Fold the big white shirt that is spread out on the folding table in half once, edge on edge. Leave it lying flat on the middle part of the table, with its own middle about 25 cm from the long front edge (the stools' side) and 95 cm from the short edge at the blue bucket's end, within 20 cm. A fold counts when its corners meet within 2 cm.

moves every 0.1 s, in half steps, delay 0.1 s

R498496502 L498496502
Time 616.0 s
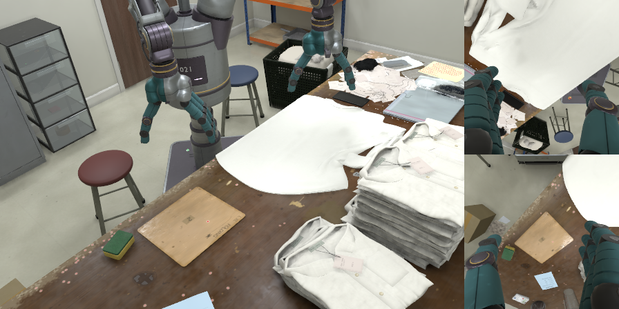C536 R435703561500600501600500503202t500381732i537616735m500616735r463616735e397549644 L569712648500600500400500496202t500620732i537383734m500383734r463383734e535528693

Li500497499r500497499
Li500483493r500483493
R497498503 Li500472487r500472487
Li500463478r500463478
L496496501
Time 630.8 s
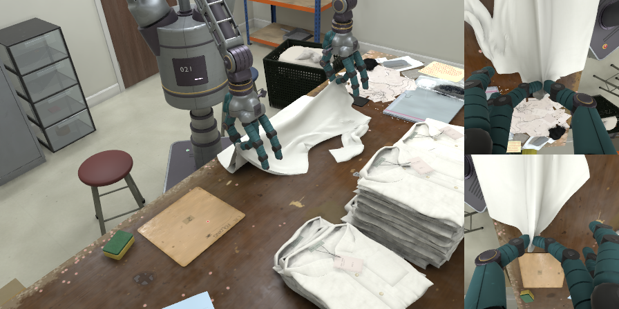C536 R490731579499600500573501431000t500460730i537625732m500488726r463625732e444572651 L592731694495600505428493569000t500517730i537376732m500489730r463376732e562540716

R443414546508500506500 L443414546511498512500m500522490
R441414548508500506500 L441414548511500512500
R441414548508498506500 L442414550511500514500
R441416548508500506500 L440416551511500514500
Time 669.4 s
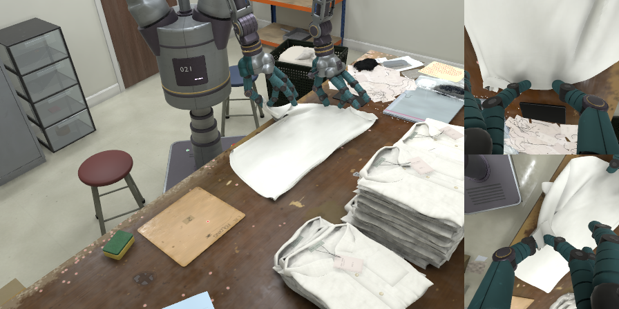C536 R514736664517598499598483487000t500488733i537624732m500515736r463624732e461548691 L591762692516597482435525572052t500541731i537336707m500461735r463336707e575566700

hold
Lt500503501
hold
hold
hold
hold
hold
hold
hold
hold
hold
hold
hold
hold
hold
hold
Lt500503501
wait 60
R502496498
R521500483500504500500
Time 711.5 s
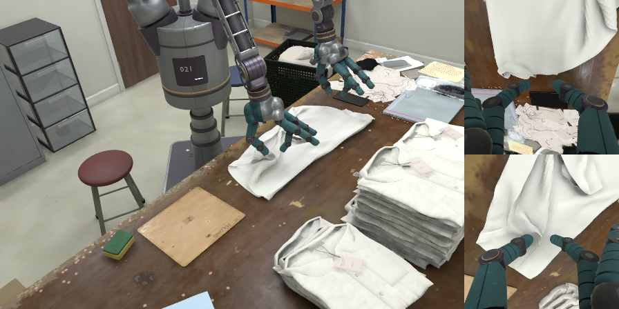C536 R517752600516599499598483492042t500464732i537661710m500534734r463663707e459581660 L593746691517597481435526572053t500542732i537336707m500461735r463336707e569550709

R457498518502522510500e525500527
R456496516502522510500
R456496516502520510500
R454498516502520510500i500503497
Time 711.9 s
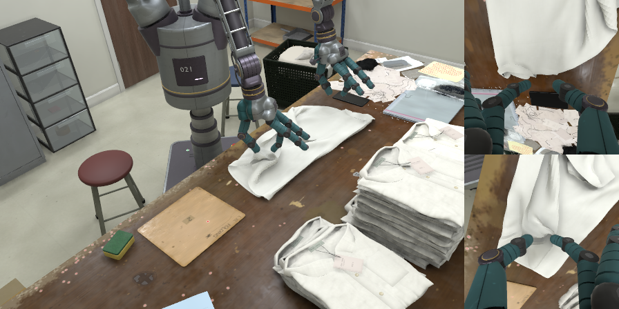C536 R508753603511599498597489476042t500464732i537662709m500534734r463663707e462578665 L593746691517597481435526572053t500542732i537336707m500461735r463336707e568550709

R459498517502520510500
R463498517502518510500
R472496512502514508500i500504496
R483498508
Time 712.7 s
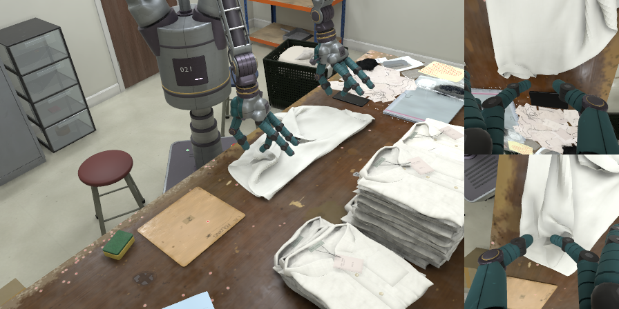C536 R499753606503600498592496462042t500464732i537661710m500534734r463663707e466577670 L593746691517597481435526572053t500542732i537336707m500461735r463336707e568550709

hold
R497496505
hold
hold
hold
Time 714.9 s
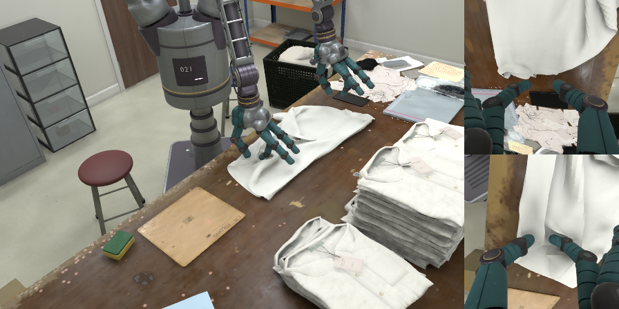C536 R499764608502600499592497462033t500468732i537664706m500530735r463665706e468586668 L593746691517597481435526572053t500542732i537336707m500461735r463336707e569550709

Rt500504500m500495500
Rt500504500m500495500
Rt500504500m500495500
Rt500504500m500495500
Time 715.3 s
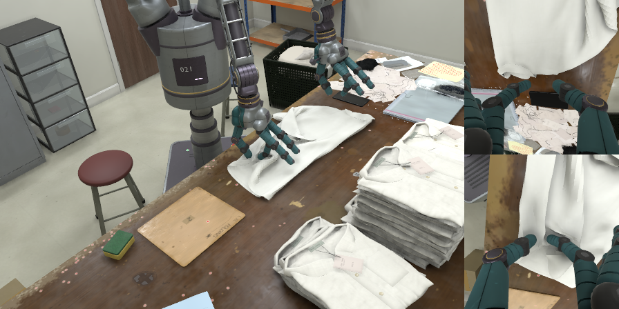C536 R499764608502600499592497462023t500473732i537664706m500524735r463665706e468586668 L593746691517597481435526572053t500542732i537336707m500461735r463336707e569550709

Rt500504500m500495500
Rt500504500m500495500
Rt500504500m500495500
Rt500504500m500495500
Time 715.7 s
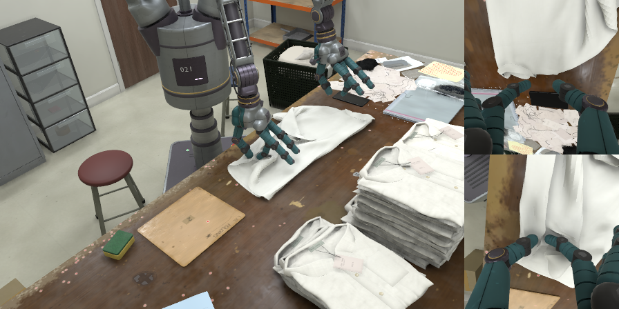C536 R499764608503600499592497462014t500477732i537664706m500519735r463665706e468586668 L593746691517597481435526572053t500542732i537336707m500461735r463336707e568550709

Rt500504500m500495500
Rt500504500m500495500
Rt500505500m500495500
Rm500494500
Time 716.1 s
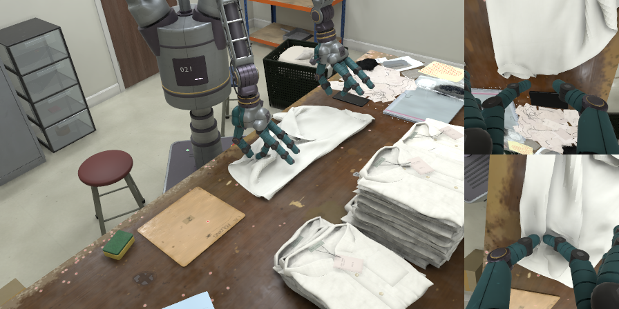C536 R499764608503600499592497462005t500481732i537664706m500515735r463665706e468586668 L593746691517597481435526572053t500542732i537336707m500461735r463336707e568550709

Rt500505500m500494500
R497498503t500505500m500494499
Rt500505500m500499499
Rt500504498i500499501m500492497r500499501
R497496503t500512494i500493506m500479491r500493506
R498490502t500519490i500490508m500467484r500490508
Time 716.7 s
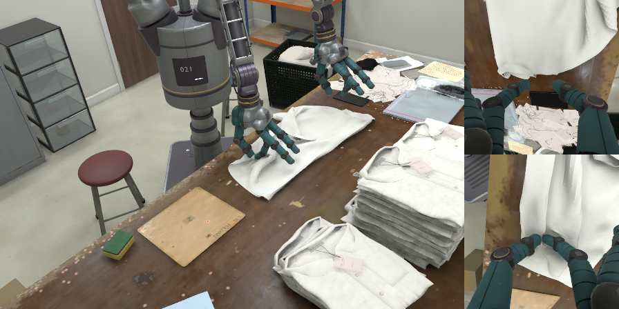C536 R499764608503600499592497462000t500485733i537664706m500513736r463665706e468585668 L593746691517597481435526572053t500542732i537336707m500461735r463336707e568550709

R497480503t500523489i500490508m500463481r500490508
R498472502i500490508r500490508
R498472500i500490507r500490507
R498484502i500489507r500489507
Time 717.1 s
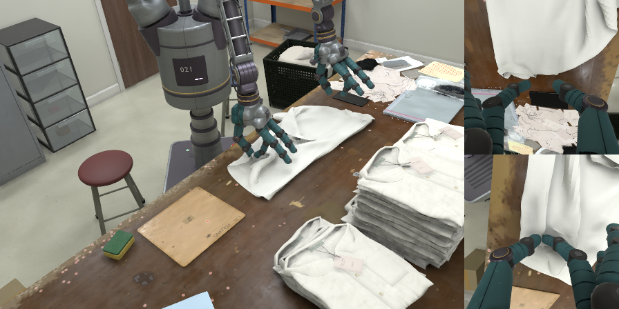C536 R499761608503600498592497462000t500484732i537653716m500512735r463654715e468583669 L593746691517597481435526572053t500542732i537336707m500461735r463336707e568550709

Ri500489507r500489507
Ri500489507r500489507
R498496500i500489506r500489506
Ri500489506r500489506
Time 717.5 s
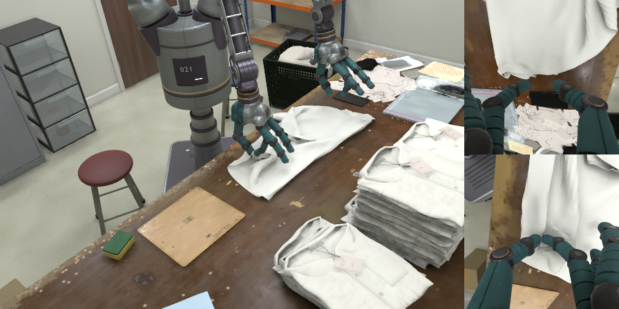C536 R499760608502600499592497462000t500484732i537640724m500512735r463640724e468582670 L593746691517597481435526572053t500542732i537336707m500461735r463336707e569550709

Ri500490505r500490505
R498494498i500491504r500491504
hold
hold
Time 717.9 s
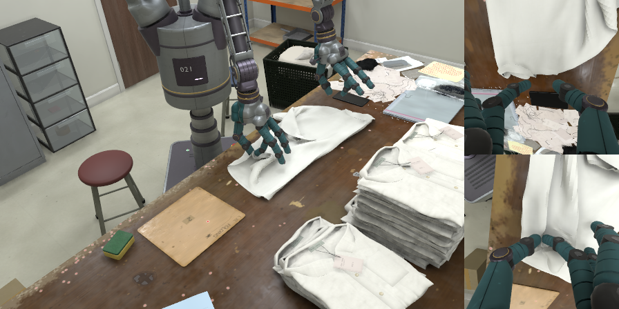C536 R499760608502600499592497462000t500484732i537627731m500512735r463627731e468582670 L593746691517597481435526572053t500542732i537336707m500461735r463336707e568550709

hold
hold
hold
hold
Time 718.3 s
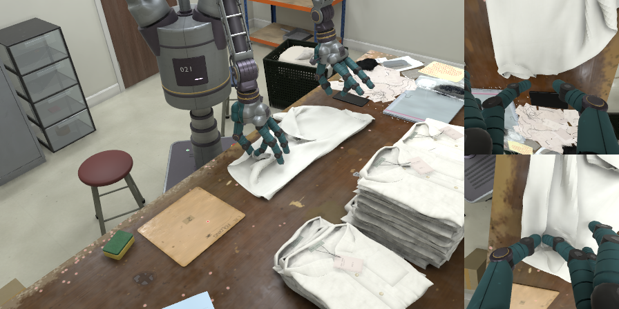C536 R499759608502600499592497462000t500484732i537624732m500512735r463624732e468582669 L593746691517597481435526572053t500542732i537336707m500461735r463336707e568550709

hold
hold
hold
hold
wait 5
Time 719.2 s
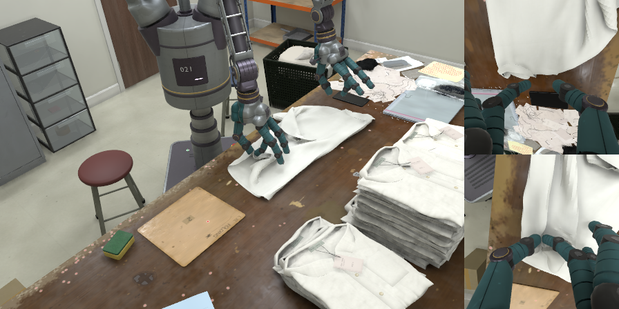C536 R499759608502600499592497462000t500484732i537624732m500512735r463624732e468582669 L593746691517597481435526572053t500542732i537336707m500461735r463336707e568550709

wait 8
R486488509500494498500
R473478516499488496500
R462472521499484494500
R458472524499484494500
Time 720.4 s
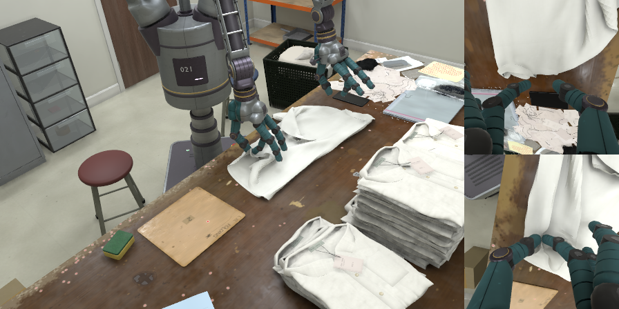C536 R496757609504600498594495467000t500484732i537624732m500512735r463624732e465578668 L593746691517597481435526572053t500542732i537336707m500461735r463336707e568550709

R452480523499482496500
R450488526502480498500
R448498526502480500500
R448502524502482500500
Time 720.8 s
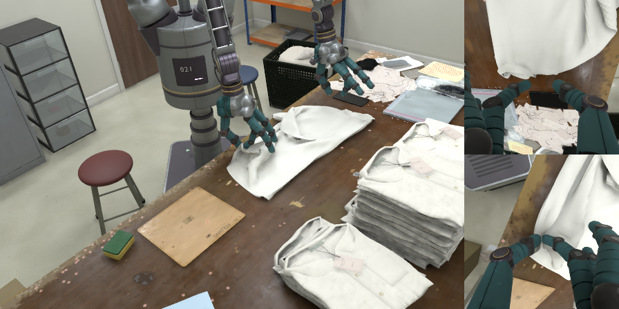C536 R487754614508600497598491480000t500485732i537624732m500512735r463624732e455568663 L593746691517597481435526572053t500542732i537336707m500461735r463336707e569550709

R454504523504484501500
R461504517502486502500e482502484
R478502511e494504493
Re504506499
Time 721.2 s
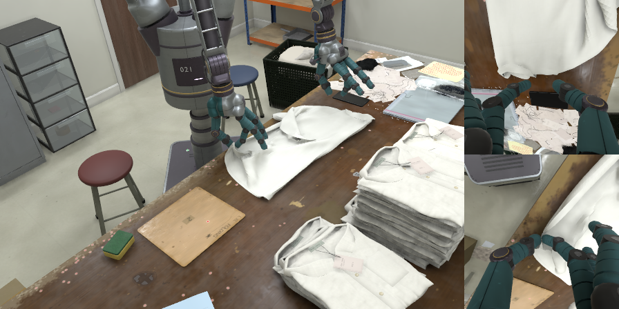C536 R478755618509600499599491492000t500485732i537624732m500512735r463624732e447566658 L593746691517597481435526572053t500542732i537336707m500461735r463336707e569551709

hold
hold
hold
hold
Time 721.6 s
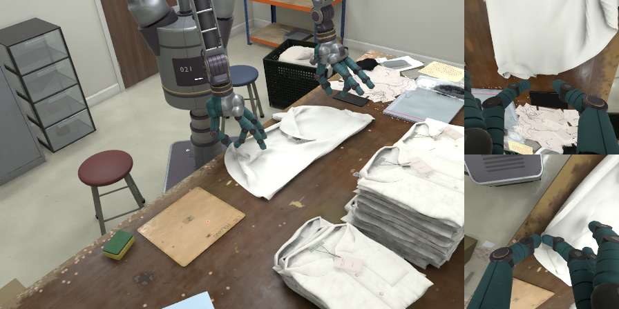C536 R478755618508600499599492491000t500484732i537624732m500512735r463624732e447566657 L593746691517597481435526572053t500542732i537336707m500461735r463336707e569551709

hold
hold
hold
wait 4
R484488504500496498500
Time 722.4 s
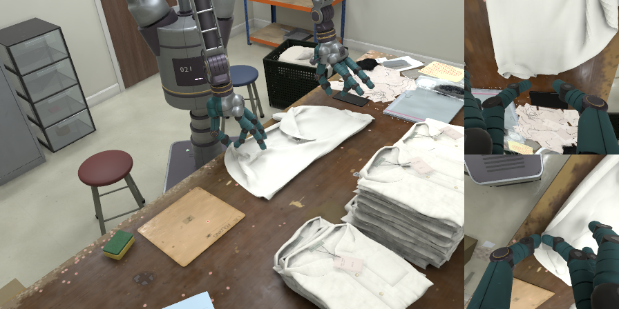C536 R478755618508600499599492491000t500485732i537624732m500512735r463624732e447566657 L593746691517597481435526572053t500542732i537336707m500461735r463336707e569551709

R475478506499492496500
R479464505499492496500
R491456504501494496500
R503456503501494496500
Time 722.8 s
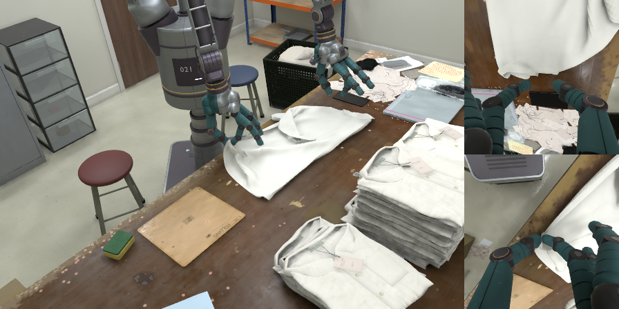C536 R475751618511599499599489496000t500485732i537624732m500512735r463624732e441562656 L593746691517597481435526572053t500542732i537336707m500461735r463336707e569551709

R506464501e496482511
R504478499502498500500e508494510
hold
hold
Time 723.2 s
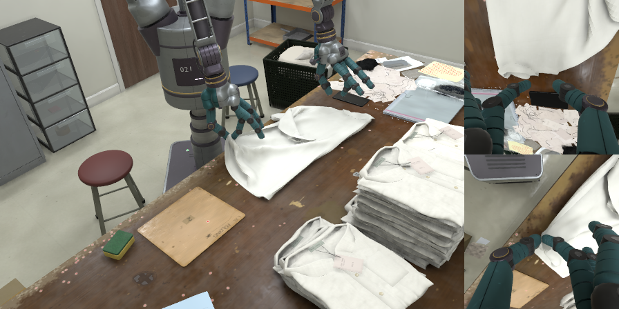C536 R476744618513599500599487499000t500485732i537624732m500512735r463624732e438556657 L593746691517597481435526572053t500542732i537336707m500461735r463336707e569551709

R497498503
hold
hold
hold
Rm500464481
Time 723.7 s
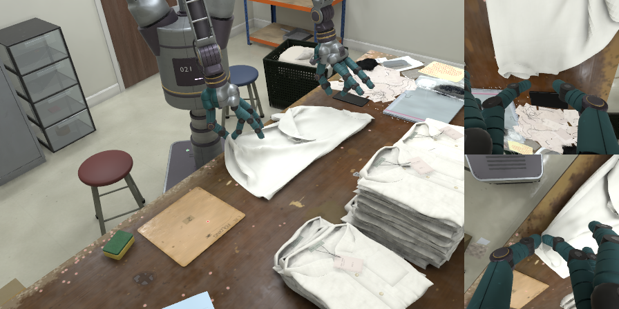C536 R476745618512599500599488499000t500485732i537624732m500512735r463624732e438556657 L593746691517597481435526572053t500542732i537336707m500461735r463336707e569551709

hold
R500510502500498502500
R505526503499496504500
R513538505499496506500
R524538505499494506500
R534530505499494504500
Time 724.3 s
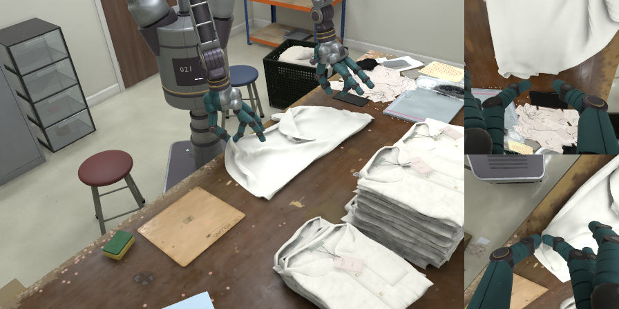C536 R477750618510600500600490500000t500485732i537624732m500512736r463624732e443561658 L593746691517597481435526572053t500542732i537336707m500461735r463336707e569551709

R542522505498494502500
R546516506498496500500
R548516505498496500500
R548516504498498500500
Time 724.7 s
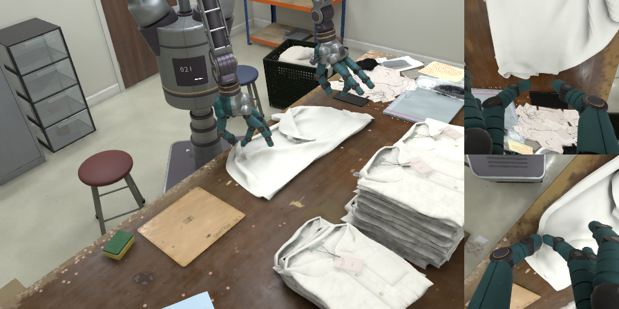C536 R486756619507600501600493504000t500485732i537624732m500512736r463624732e452568660 L593746691517597481435526572053t500542732i537336707m500461735r463336707e569550709

R546518504498500500500
R546516504498500500500
R538514504
R525506503
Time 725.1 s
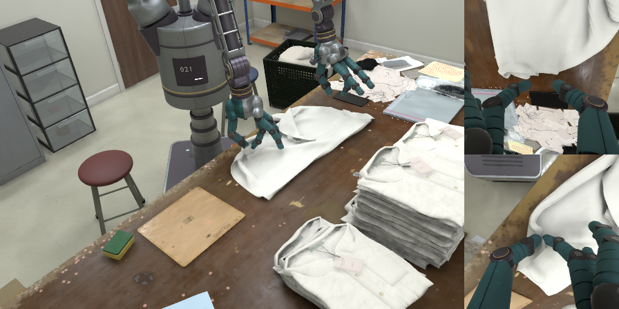C536 R495760620505600501600495505000t500485732i537624732m500512736r463624732e460575665 L593746691517597481435526572053t500542732i537336707m500461735r463336707e569550709

R508500500498500498500
hold
hold
R498496502
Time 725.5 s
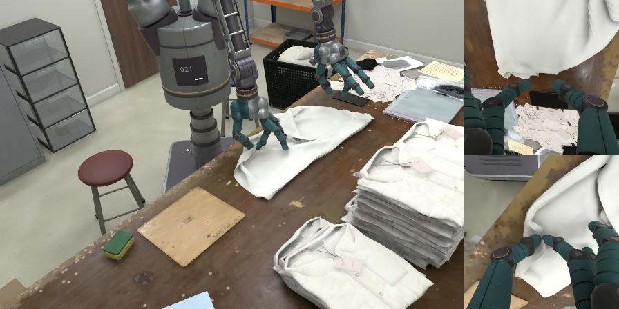C536 R499761620505600500600495505000t500485732i537624732m500512736r463624732e463577666 L593746691517597481435526572053t500542732i537336707m500461735r463336707e568550709

hold
hold
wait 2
R498494500
R502478498500500498500
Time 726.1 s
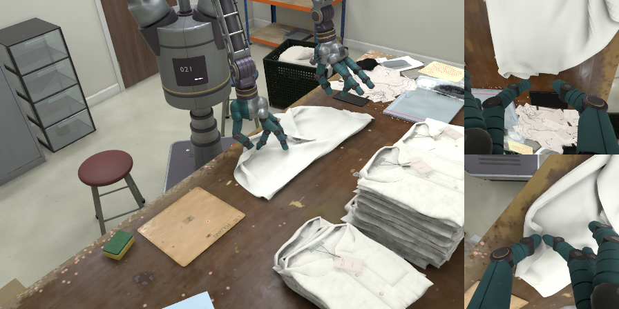C536 R499761620505600500600495505000t500485732i537624732m500512736r463624732e462577666 L593746691517597481435526572053t500542732i537336707m500461735r463336707e569550709

R505460495499500496500e493478504
R510442490501502494500e484466504
R510434488500502492500e478462501
R513430485502502491500
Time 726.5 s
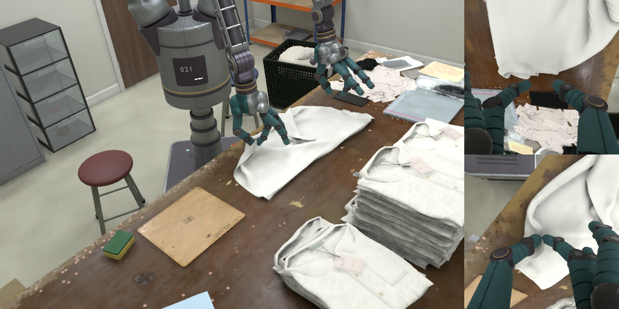C536 R501753618508600500600492504000t500485732i537624732m500513736r463624732e460572666 L593746691517597481435526572053t500542732i537336707m500461735r463336707e569550709

R515430486502500491500
R517430484503500493500
R517434486501500494500
R515442486501500494500
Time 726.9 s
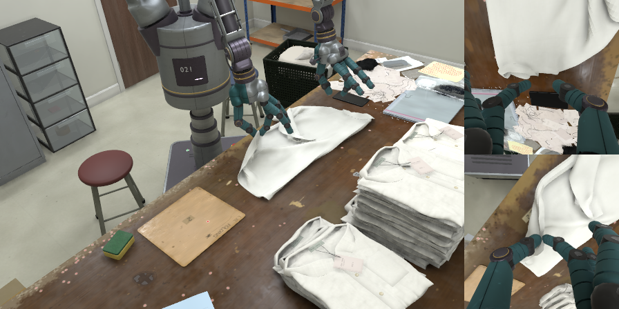C536 R504739615514599500599486504000t500485732i537624732m500513736r463624732e453562666 L593746691517597481435526572053t500542732i537336707m500461735r463336707e568550709

R512454491501500494500
R505472495
hold
hold
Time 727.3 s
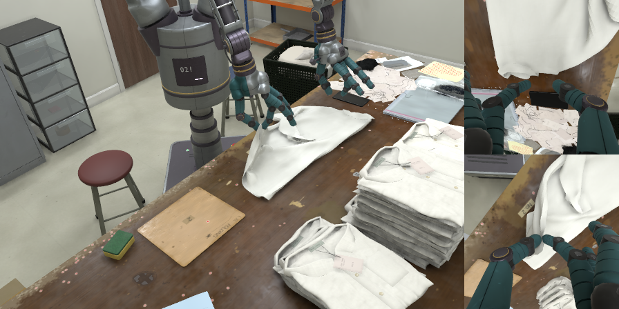C536 R507731613517598500598483504000t500485732i537624732m500513736r463624732e449556666 L593746691517597481435526572053t500542732i537336707m500461735r463336707e568550709

hold
hold
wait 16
R485508507500500502500
R470522513501500504500
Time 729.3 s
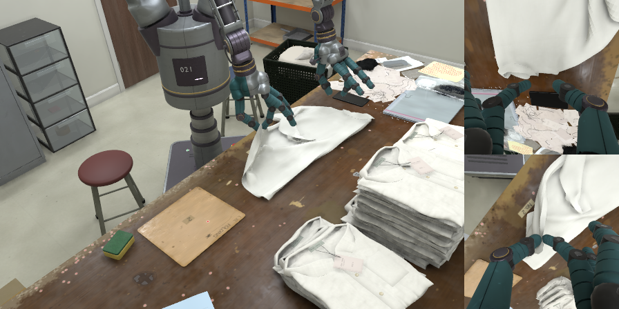C536 R507732613517598500598483504000t500485732i537624732m500513736r463624732e449557666 L593746691517597481435526572053t500542732i537336707m500461735r463336707e568550709

R457536518501500504500
R453538517499500504500
R451540519499500504500
R453540521499500506500
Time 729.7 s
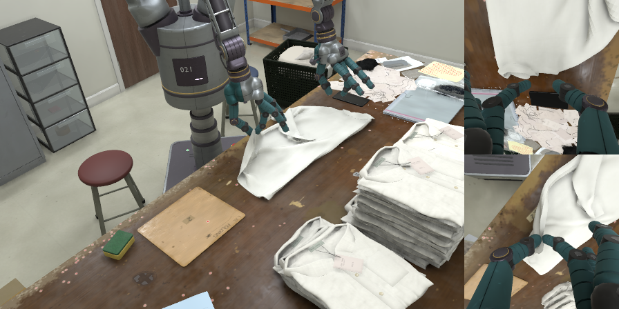C536 R498740616514599500599486504000t500485732i537624732m500513736r463624732e449559664 L593746691517597481435526572053t500542732i537336707m500461735r463336707e568550709

R466546520499500506500
R482552520500500508500e543544509
R508554519500500508500
R529550518498500509500
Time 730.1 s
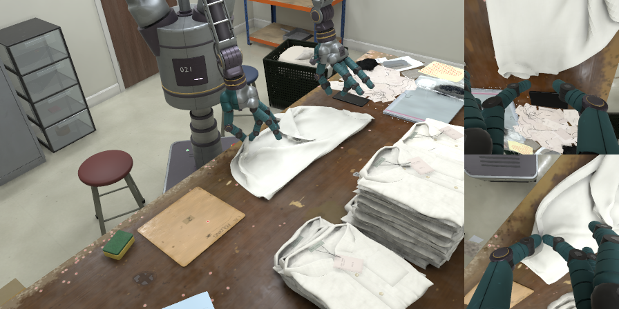C536 R493750619510600501599490504000t500485732i537624732m500513736r463624732e451564663 L593746691517597481435526572053t500542732i537336707m500461735r463336707e568551709

R541544517
R546536520498500502500
R541526517498500502500
R532516513
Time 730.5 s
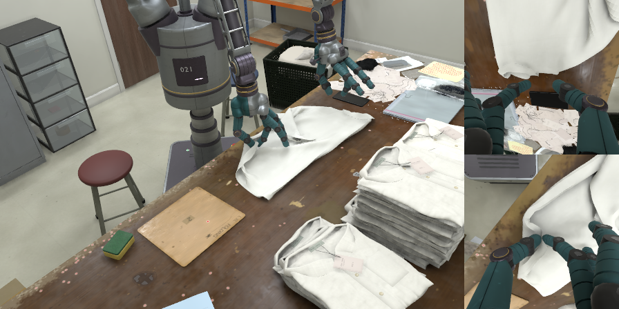C536 R501760623506600501600494504000t500485732i537624732m500513736r463624732e463575668 L593746691517597481435526572053t500542732i537336707m500461735r463336707e568550709

R516506509
R503500505
hold
hold
